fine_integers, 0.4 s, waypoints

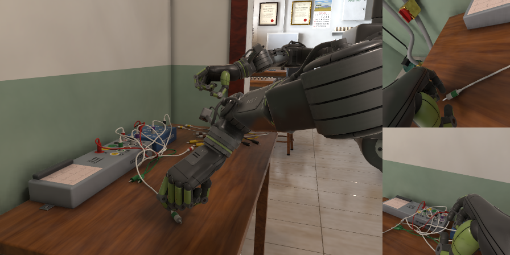R 475 -60 203, 28 59 -76, 92 6 38, 13, tips 17 27 106, 17 67 108, 7 43 74, -10 40 66, -21 39 59. L 400 337 23, 6 -5 -100, -70 -72 0, 13, tips 17 -27 107, 17 -67 108, 7 -43 74, -10 -40 66, -22 -39 60. Base. Camera 202 892 333, 31 -92 -23, -95 -32 1
47543,-6041,20309,-17804,-21606,-9998,1292,1721,2724,10606,1723,6713,10751,663,4320,7426,-1004,4042,6606,-2150,3878,5924,39978,33716,2347,28820,-11740,1117,1268,1721,-2741,10652,1720,-6679,10803,662,-4338,7418,-999,-3993,6622,-2154,-3921,5957,0,0,0

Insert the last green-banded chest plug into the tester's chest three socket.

47551,-6029,20305,-17803,-21606,-10004,1301,1730,2662,10649,1742,6723,10731,664,4328,7359,-1007,4035,6565,-2069,3893,5877,40796,35225,168,28810,-11771,1133,1303,1739,-2682,10580,1728,-6679,10763,658,-4346,7459,-1017,-3978,6571,-2109,-3851,5915,51,5,3
